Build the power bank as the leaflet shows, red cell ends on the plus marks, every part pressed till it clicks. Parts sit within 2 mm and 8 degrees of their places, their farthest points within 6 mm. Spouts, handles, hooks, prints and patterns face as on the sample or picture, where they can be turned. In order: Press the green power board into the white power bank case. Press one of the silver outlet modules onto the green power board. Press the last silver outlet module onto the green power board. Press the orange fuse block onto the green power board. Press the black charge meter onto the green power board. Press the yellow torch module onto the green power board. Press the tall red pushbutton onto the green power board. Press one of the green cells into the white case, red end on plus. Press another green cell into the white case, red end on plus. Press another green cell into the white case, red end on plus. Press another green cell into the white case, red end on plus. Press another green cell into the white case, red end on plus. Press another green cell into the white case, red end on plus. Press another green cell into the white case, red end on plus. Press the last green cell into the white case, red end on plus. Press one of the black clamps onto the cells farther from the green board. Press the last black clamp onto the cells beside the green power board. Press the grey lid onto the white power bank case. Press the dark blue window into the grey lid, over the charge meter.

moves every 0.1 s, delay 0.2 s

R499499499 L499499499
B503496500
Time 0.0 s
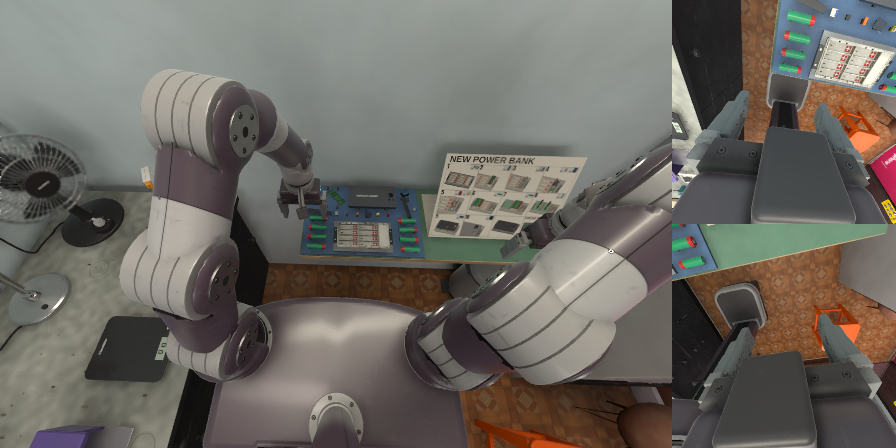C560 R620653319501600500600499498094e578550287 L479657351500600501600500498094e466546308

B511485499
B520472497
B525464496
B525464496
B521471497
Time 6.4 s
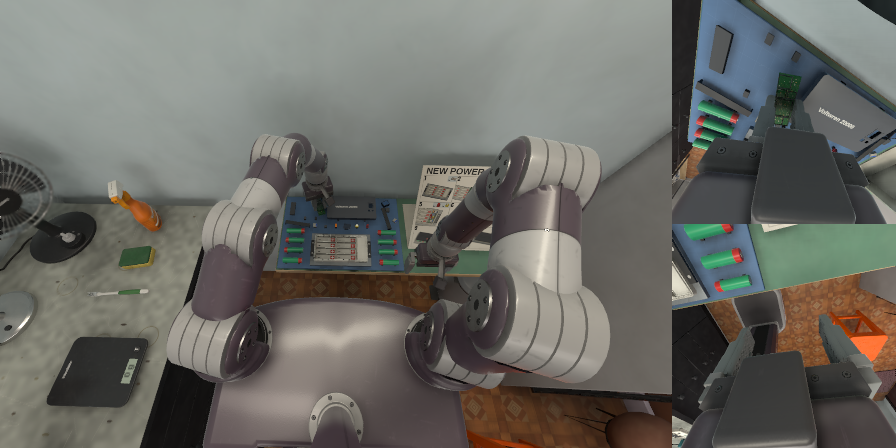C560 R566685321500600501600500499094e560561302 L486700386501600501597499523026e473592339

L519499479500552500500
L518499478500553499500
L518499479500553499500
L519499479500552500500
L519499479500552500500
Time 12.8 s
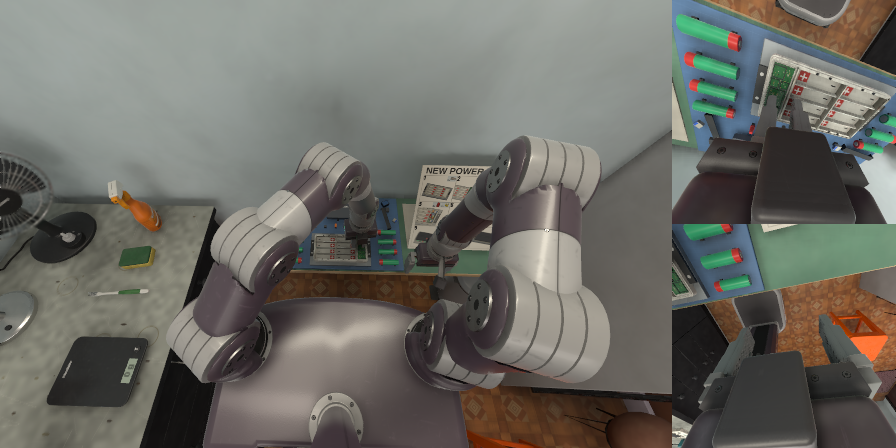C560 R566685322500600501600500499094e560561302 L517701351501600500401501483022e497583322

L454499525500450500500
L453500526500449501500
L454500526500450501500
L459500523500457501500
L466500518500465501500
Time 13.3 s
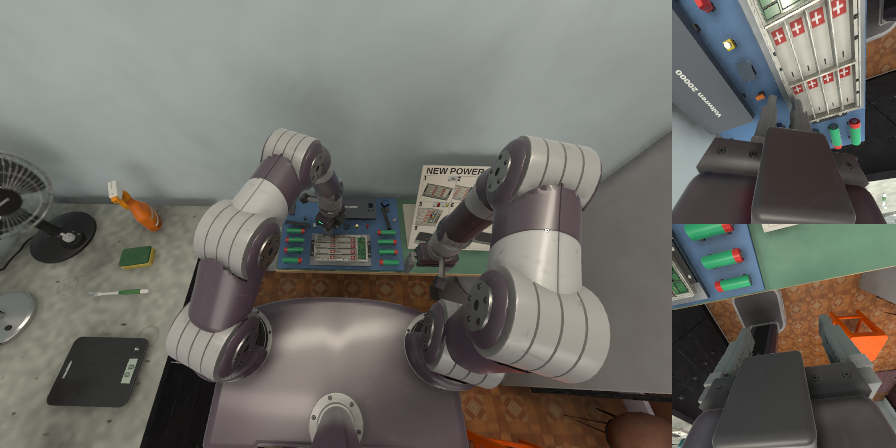C560 R566685322500600501600500499094e560561302 L494701364501600500453501412022e482583331

L478502511501477501500
L489503505501488501500
L497503501
hold
L500501499
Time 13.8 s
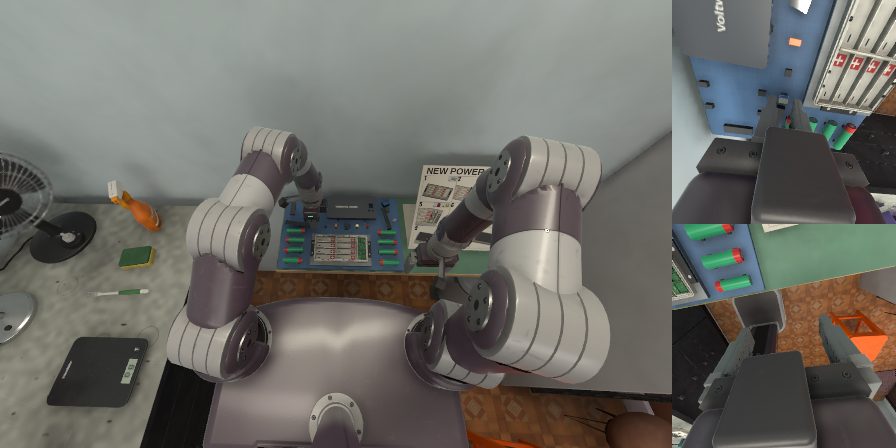C560 R566685321500600501600500499094e560561302 L481702372501600501498501400022e472585335

L499500499
hold
hold
L500501499500499500500
L500504499
L499506499500499500500
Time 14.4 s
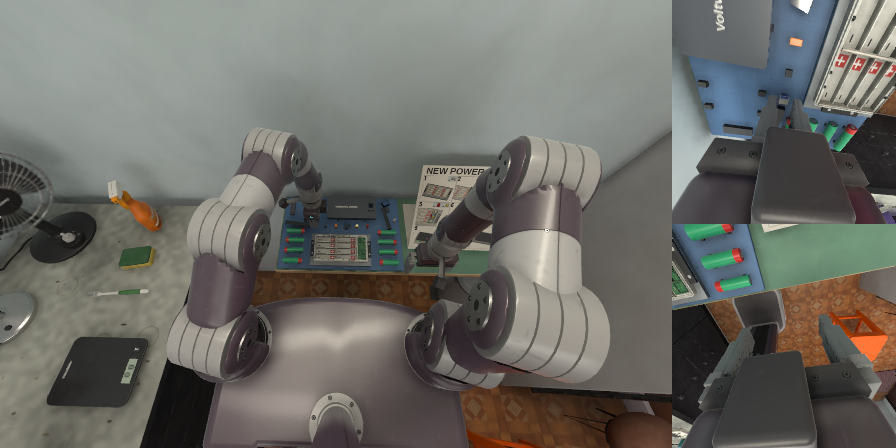C560 R566685321500600501600500499094e560561302 L481703372500600501498501400022e472586335

L499507499
L500507499
L500505499
hold
L499500499500500499489
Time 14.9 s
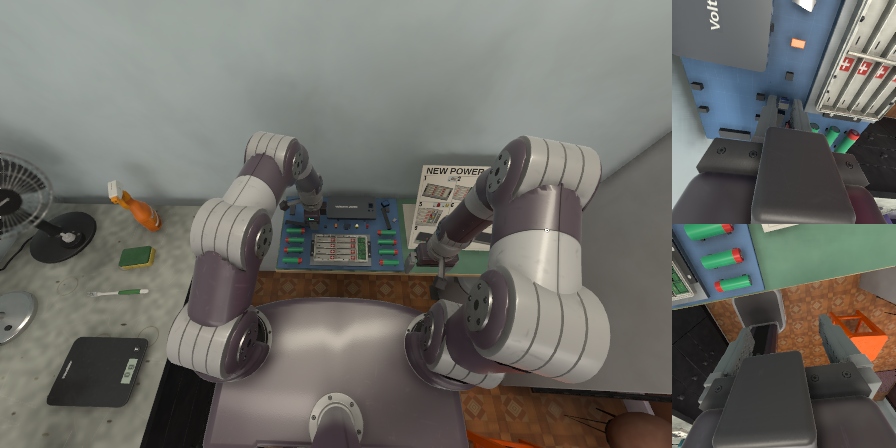C560 R566685321500600501600500499094e560561302 L481706371500600500499500400022e472589336

hold
hold
hold
L500499499500500500493
L500496499
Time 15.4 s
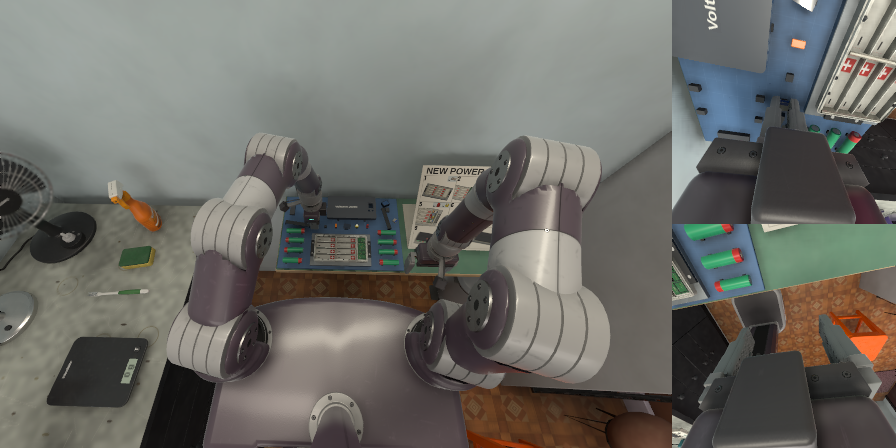C560 R566685321500600501600500499094e560561302 L481707372501600500499500400013e472590337

L502491498
L509485496
L518481492
L531484487
L543491482500500500500
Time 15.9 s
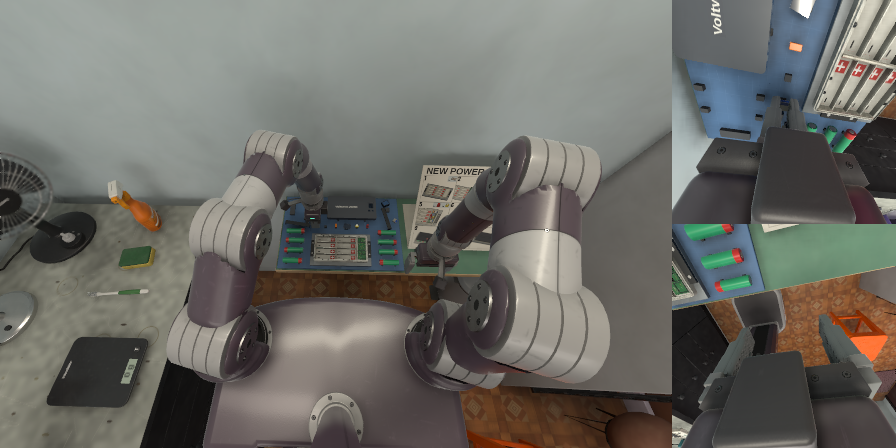C560 R566685321500600501600500499094e560561302 L483703371501600501500501400013e473587335

L551497479
L553499479
L552499479
L547500480
L536501485500501499500
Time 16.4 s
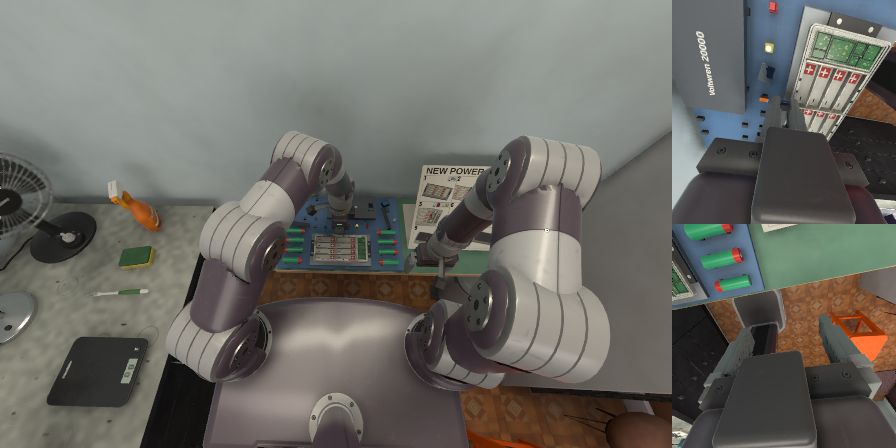C560 R566685322500600501600500499094e560561302 L506699362500600501500501400013e488583328

L524502490
L512503495
hold
hold
L499499499
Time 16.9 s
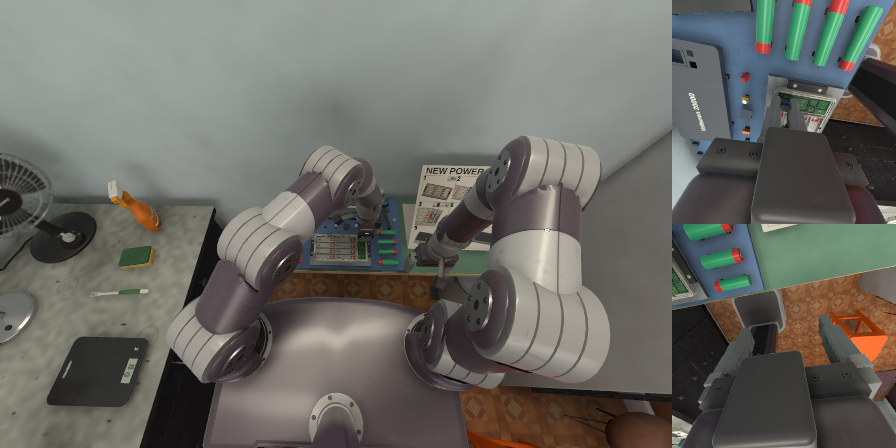C560 R566685322500600501600500499094e560561302 L523700356501600500499500400013e498586323

hold
hold
L499500499
L499502499
L499503499
L499504499
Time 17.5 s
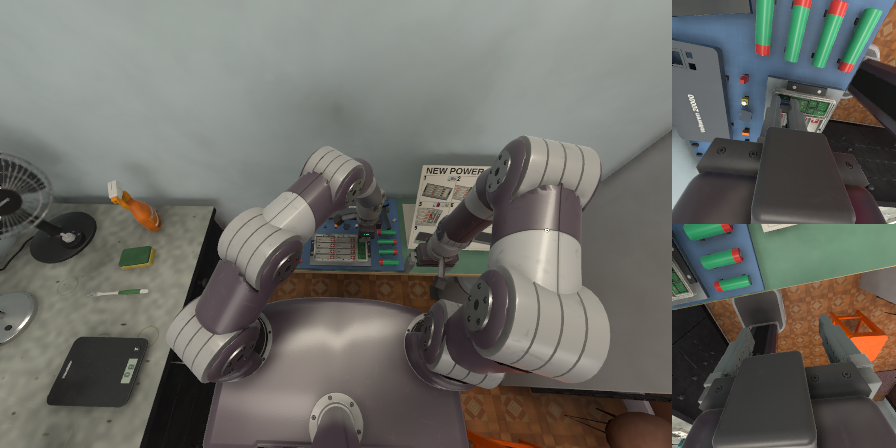C560 R566685322500600501600500499094e560561302 L524700356501600500499501400013e498586323

L499503499
L499502499
L499503499
L499504499
L499505499
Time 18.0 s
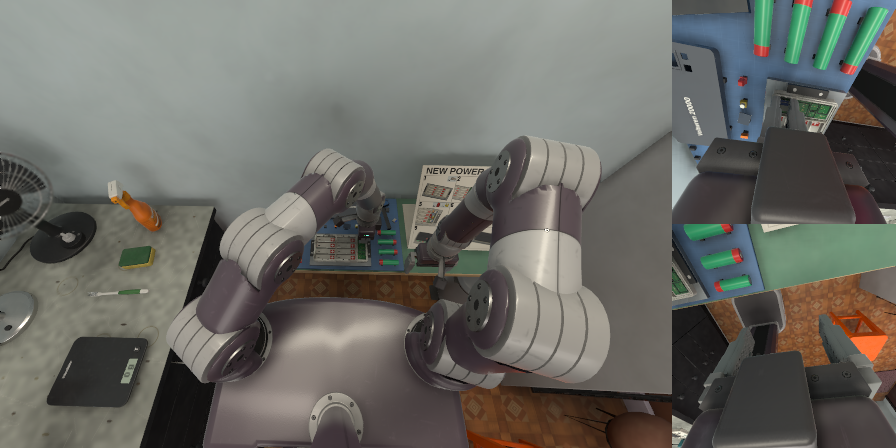C560 R566685322500600501600500499094e560561302 L524702355501600500499500400013e499588323

L499507499
hold
hold
hold
L499509499
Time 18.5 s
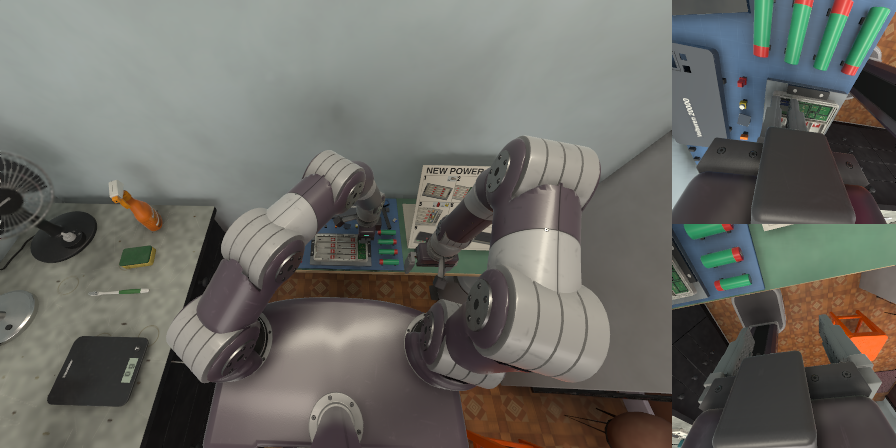C560 R566685322500600501600500499094e560561303 L524703356501600501499501400013e499589325

L499509499
L499509499
hold
hold
L499504499
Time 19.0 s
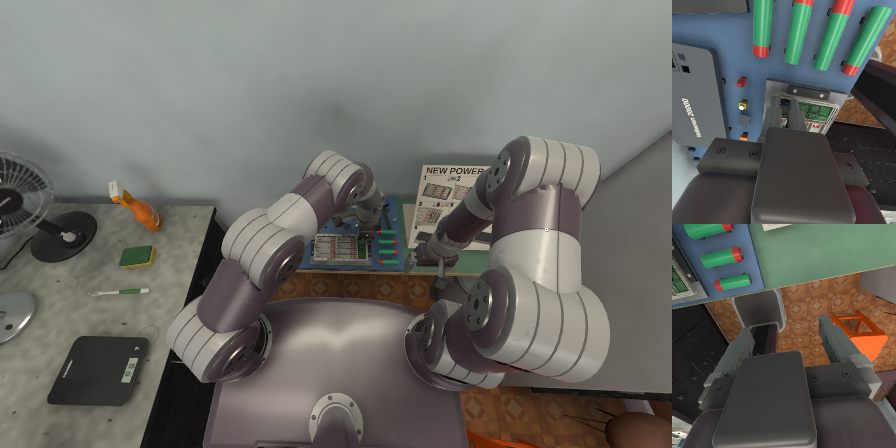C560 R566685322500600501600500499094e560561303 L524703357501600501499501400013e500589325

L499500499
L499499499
L499499499500500500510
L499499499500500500506
hold
hold
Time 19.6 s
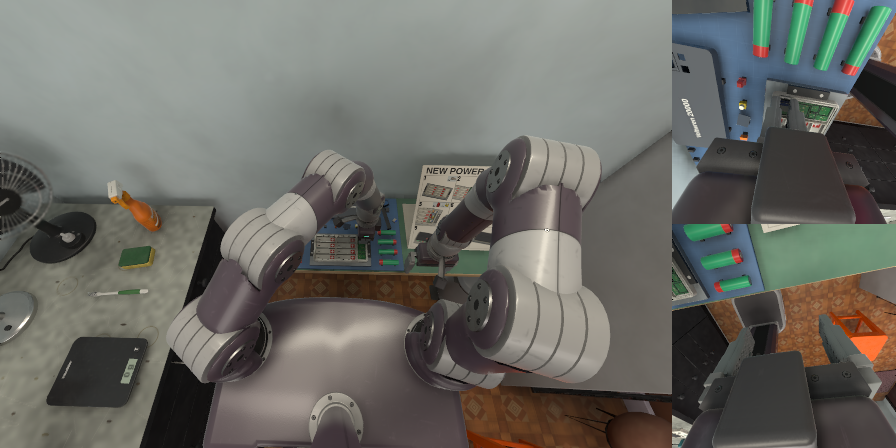C560 R566685322500600501600500499094e560561302 L524703355501600500499500400013e499589324

hold
hold
hold
L499499499
R498499499500500500460 L499498499
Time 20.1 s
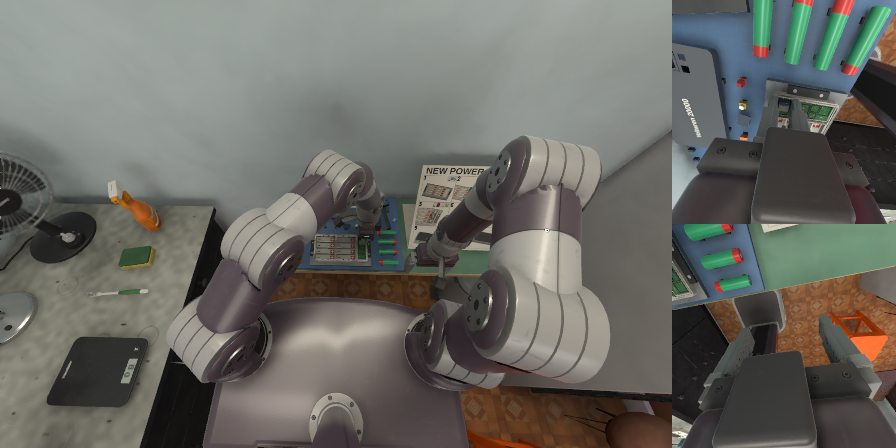C560 R566685322500600501600500499094e560561302 L524703356501600500499500400019e499589324

R495499501500498500460 L498496499
R488499505500494500460 L497492499500499500500
R474499514499485499468 L489481496500494500500
R462499524498476499500 L479472493501489500500
R458500532497469499500 L465471489500482500500
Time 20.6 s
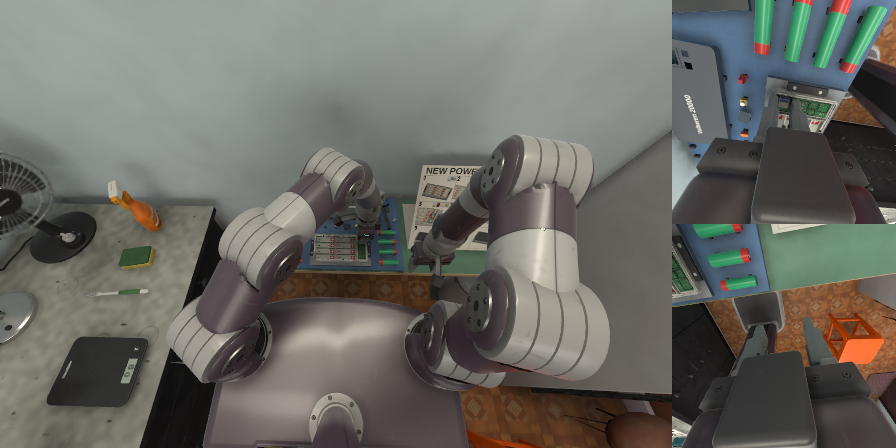C560 R562685324500600500600500506036e558561303 L523701355501600500500500400019e498587323

R460500538497465499500 L453475486500475500500
R469500543497465499500 L446484483499470501500
R481501546497468499500e490508512 L444493481499469501500e471479502
R495507548497477499500 L443498481500468501500
R506514549498486498500 L443499481500468501500
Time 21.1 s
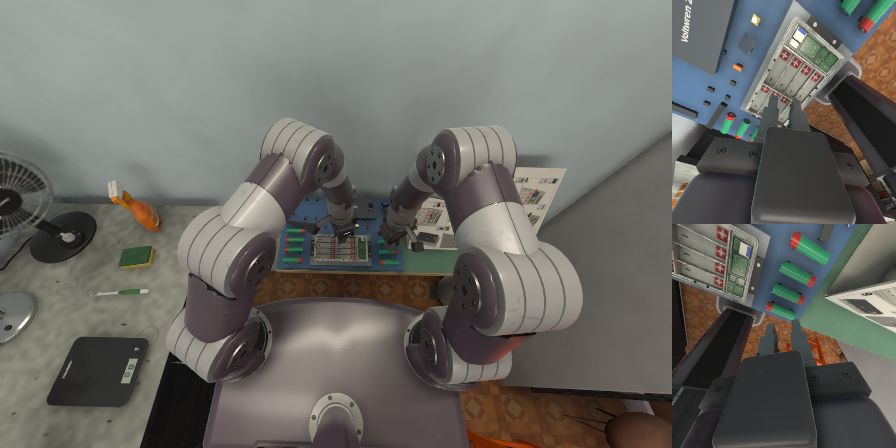C560 R544685344505600495580499561022e544565313 L501689349501600501542500409019e487570321

R518523551499493498500e508537536 L443499481499468500500
R527530550499498498500e514543536 L443499482499468500500
R528532540499500498500 L443500482499468501500
R523530527 L444500481500468501500
R514520513e506520509 L445499481500470501500e458498495
